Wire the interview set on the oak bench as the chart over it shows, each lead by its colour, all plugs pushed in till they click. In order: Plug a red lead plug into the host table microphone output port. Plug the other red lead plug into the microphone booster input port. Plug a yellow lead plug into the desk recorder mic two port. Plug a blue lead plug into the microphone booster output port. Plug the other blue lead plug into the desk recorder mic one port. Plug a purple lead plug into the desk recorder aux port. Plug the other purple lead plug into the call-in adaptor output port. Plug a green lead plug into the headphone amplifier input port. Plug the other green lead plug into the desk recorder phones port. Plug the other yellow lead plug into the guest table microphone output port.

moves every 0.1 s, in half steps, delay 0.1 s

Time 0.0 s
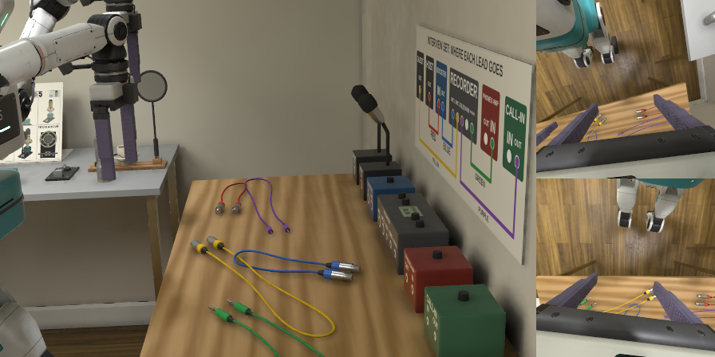C516 R427591600500600500513500599128e387535538 L417563690500600500513500599128e363513740

hold
B504500501
B513500505
B526500511
B538501516
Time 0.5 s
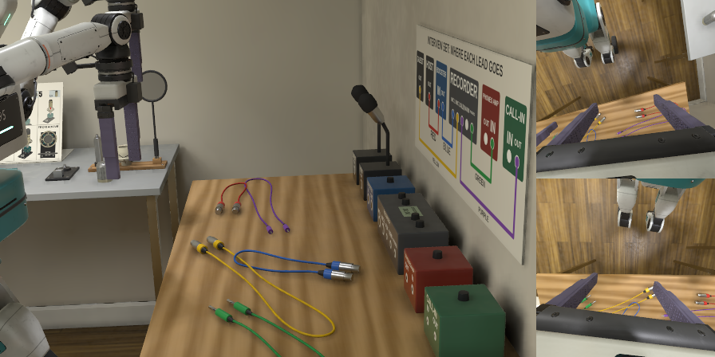C516 R431590601500600500512500599128e390535538 L419563691500600500512500599128e365513740

B549501519
B556501522
B560501524
B562501525
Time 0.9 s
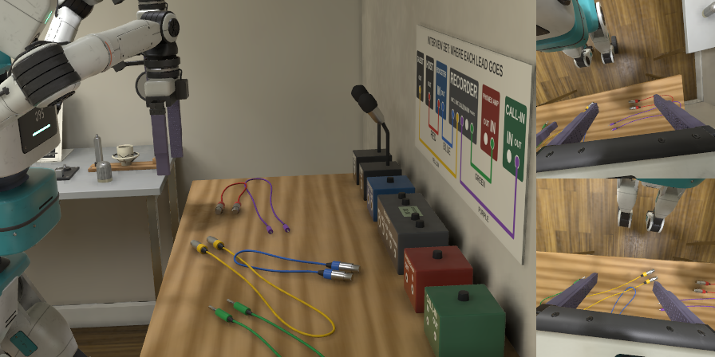C516 R455591605500600500506500600128e415535540 L438563694500600500506500600128e378513740

L499500502 B561501525
B557502523
R499500502 B550502520
B540501517
